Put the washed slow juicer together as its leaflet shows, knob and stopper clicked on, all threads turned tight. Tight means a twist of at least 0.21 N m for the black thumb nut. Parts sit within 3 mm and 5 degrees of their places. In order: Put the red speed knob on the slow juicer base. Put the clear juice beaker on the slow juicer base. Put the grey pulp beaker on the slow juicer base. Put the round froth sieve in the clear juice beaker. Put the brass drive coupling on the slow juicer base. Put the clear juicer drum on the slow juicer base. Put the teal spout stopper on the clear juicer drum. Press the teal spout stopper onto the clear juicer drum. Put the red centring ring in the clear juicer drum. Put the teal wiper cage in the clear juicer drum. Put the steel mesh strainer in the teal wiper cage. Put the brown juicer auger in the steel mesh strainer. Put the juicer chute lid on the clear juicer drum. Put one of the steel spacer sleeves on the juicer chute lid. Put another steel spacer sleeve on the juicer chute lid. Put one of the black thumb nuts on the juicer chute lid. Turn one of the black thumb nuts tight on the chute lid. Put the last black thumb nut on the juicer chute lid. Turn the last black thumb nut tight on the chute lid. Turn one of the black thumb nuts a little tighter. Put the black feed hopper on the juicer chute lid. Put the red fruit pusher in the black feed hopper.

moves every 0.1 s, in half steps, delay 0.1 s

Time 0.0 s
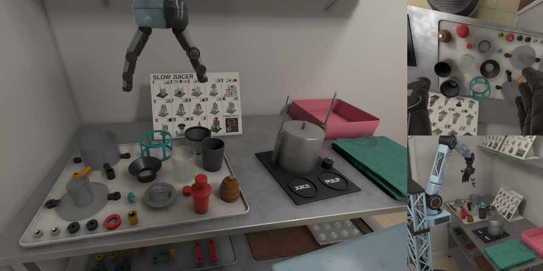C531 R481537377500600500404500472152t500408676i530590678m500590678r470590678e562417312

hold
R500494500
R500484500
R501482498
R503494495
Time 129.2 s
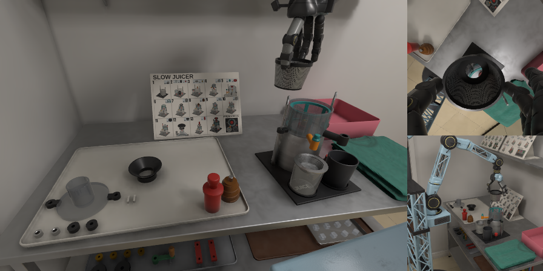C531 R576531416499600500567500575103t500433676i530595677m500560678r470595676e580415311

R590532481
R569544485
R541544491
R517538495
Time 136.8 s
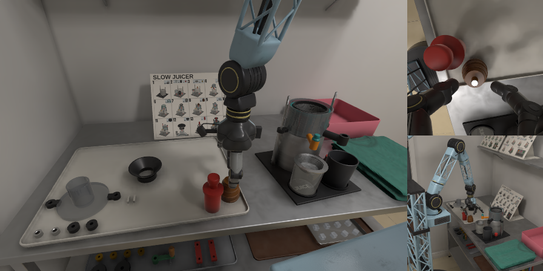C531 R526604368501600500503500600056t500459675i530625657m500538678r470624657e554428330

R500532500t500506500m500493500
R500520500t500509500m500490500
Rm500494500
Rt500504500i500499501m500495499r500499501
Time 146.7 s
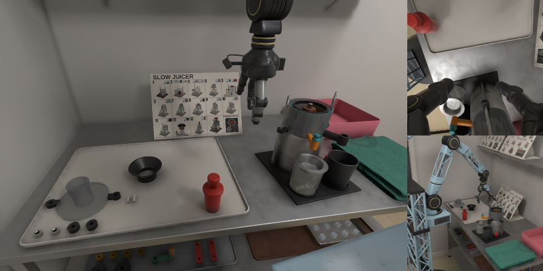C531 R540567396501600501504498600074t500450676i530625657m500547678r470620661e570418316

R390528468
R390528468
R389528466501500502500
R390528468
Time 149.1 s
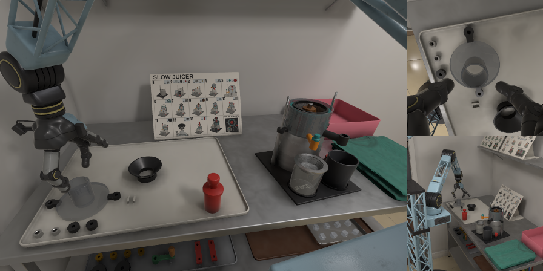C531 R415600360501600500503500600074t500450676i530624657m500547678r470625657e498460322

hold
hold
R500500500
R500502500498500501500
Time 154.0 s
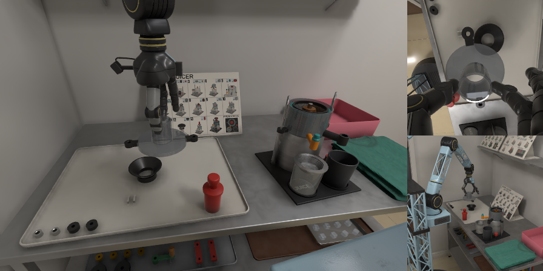C531 R477564378500600500501500600052t500461675i530595676m500537678r470595676e544425317

R597442527
R597442529
R600444530498498499500
R602446530
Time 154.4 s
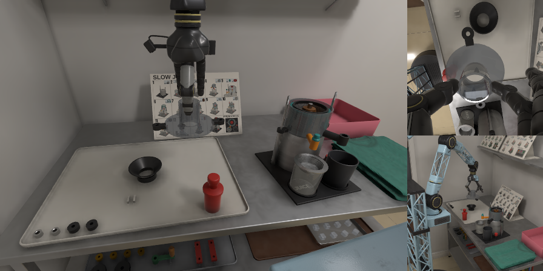C531 R497553384500600500500500600052t500461675i530595676m500537678r470595676e556419311

R602450530500498500500
R601452528
R602452530499498498500
R602454532
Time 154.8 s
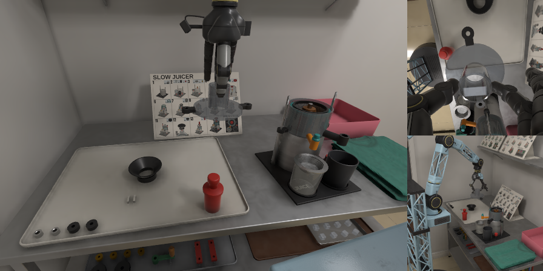C531 R517543390499600500498500600052t500461675i530595676m500537678r470595676e567415305

R604458531499498498500
R606462529
R606466531
R607472533
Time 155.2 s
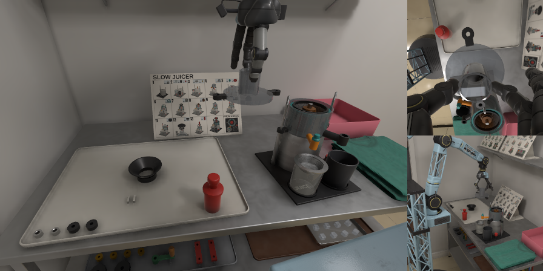C531 R539535396499600499497501600052t500461675i530595676m500537678r470595676e574412300

R609478534499498498500
R610484532
R612490531
R610498532
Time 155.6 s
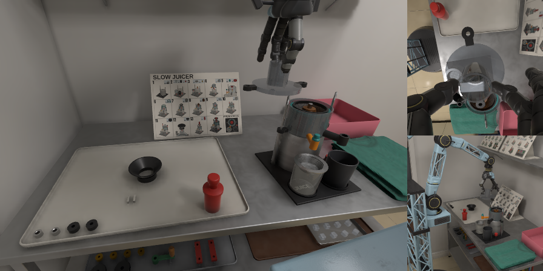C531 R561531402500600499496501600052t500461675i530595676m500537678r470595676e578412300

R609502532
R606504531
R595504528
R579504522502498499500
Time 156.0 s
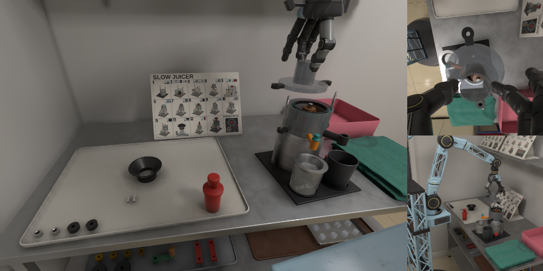C531 R583532409500600499496501600052t500461675i530595676m500537678r470595676e582413304

R556506516
R534508509
R518510505
R507516502
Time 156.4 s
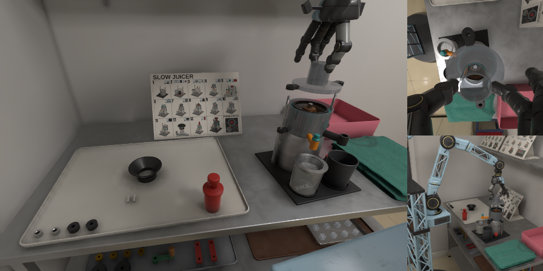C531 R593533412499600499495501600052t500461675i530595676m500537678r470595676e584414308

R502516499
hold
hold
hold
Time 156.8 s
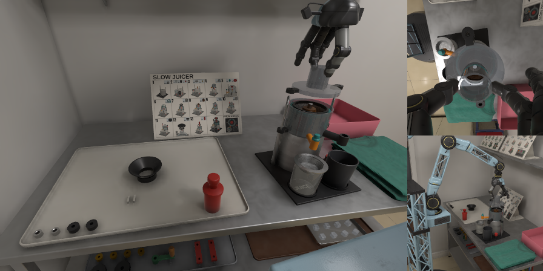C531 R594536412500600499495501600052t500461675i530595676m500537678r470595676e584415309

hold
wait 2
R499500498
hold
R498500501
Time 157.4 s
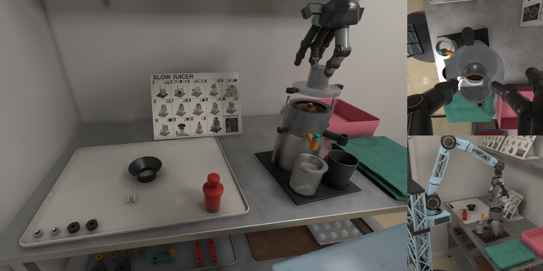C531 R593536412500600499495501600052t500461675i530595676m500537678r470595676e584414309

hold
hold
hold
R501506498
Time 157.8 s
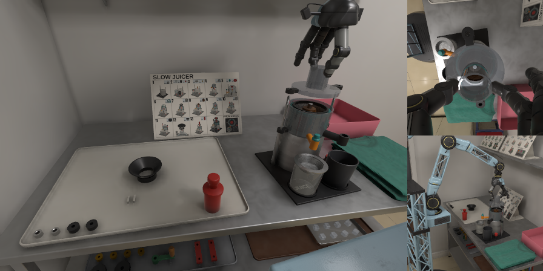C531 R593536412500600499495501600052t500461675i530595676m500537678r470595676e584415309

R501512498
R502520499500502500500
R502524499
R500528500
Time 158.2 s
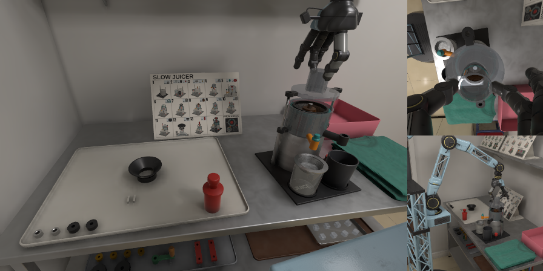C531 R593539412500600499496501600052t500461675i530595676m500537678r470595676e584415310

R500530500
R499530498
R501528498
R500522500
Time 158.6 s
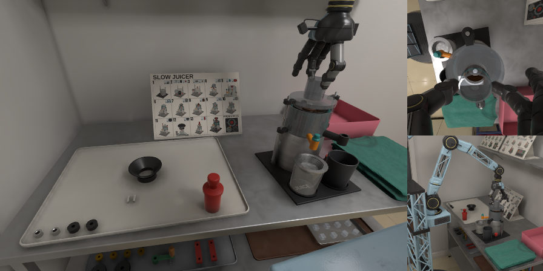C531 R593546411500600499496501600052t500461675i530595676m500537678r470595676e584416313

R502516499
R504512501
hold
R499500498
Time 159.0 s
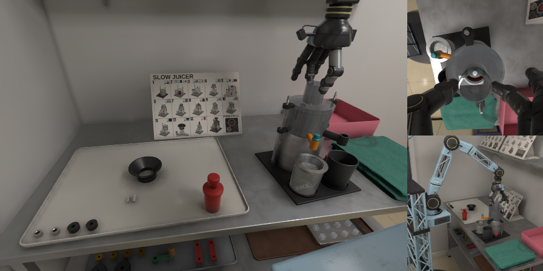C531 R594549412500600500496500600052t500461675i530595676m500537678r470595676e584417315

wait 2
Rt500518497i500501499m500471493r500501499
Rt500502504i500509495m500490502r500509495
Rt500474507i500517490m500517506r500517491
Rt500455503i500520488m500544502r500521487
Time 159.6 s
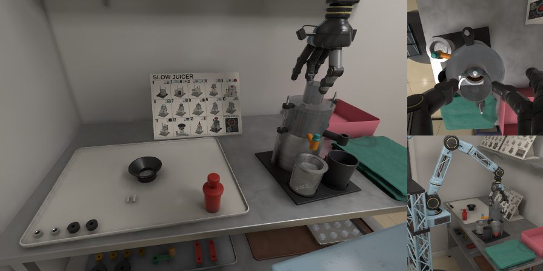C531 R593548412500600500496500600053t500460676i530597675m500537679r470597675e584417315

Rt500452497i500519487m500551497r500520486
Rt500467494i500514489r500512491
Rm500516496r500508493
Rt500494498
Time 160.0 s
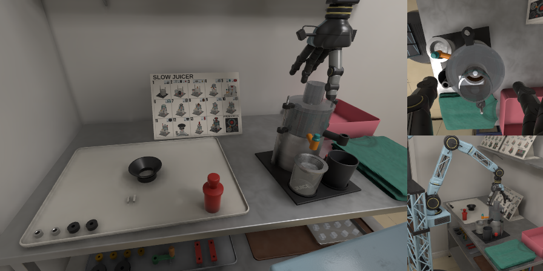C531 R594549411500600500496500600147t500415679i530621660m500585680r470621660e584417315

Rt500496498
R500494500
R500484500t500498499
R498482499
